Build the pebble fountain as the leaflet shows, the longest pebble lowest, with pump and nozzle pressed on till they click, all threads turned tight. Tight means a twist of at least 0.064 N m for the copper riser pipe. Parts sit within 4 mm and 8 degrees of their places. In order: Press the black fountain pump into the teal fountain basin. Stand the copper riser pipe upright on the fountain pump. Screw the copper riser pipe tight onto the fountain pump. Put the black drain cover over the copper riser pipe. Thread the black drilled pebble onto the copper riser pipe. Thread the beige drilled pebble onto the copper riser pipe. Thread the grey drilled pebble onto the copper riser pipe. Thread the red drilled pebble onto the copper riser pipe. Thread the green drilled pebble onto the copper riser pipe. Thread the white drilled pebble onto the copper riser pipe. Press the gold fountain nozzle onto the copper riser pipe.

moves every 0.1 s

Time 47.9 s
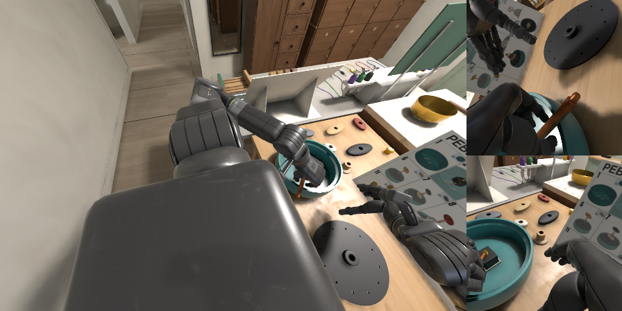C556 R593621290470588536576500565096t515488623i521606624m504606625r487607622l472604602e600577178 L565636311509599515413500550011t515472624i515435625m506456574r490459566l479461560e479584364 E575556

Li500505500
Lt500496500i500506500
Lt500496500i501505500
Lt500496500i501506500
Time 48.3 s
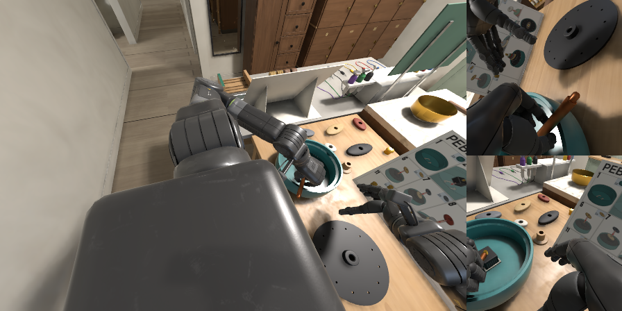C556 R593621290470588536576500565096t515488623i521606624m504606625r487607622l472604602e600577178 L565636311509599515413500550004t515468624i516442626m506456574r490459566l479461560e479584364 E575556

Lt500498499i500504498
Lt501493498i501508497m500500498r500500498l500500498
Lt501488496i502512495m500500497r500500497
Lt501487496l501500497
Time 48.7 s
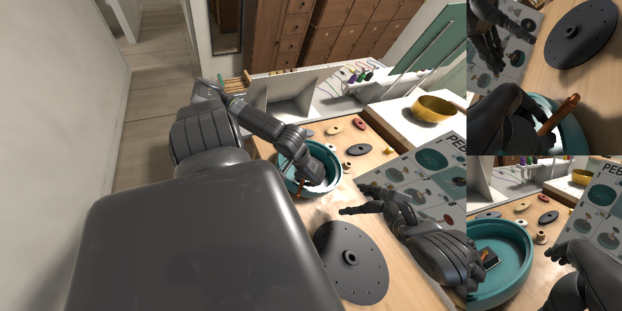C556 R593621290470588536576500565096t515488623i521606624m504606625r487607622l472604602e600578178 L565636311509599515413500550002t515467624i516444625m506456573r490459565l479461559e479584364 E575556

Lt501487496i502511496m500500497r500500497
Lm500500497r500500497l501499497
Lm500500497
Lm500500497r500500497l500500498
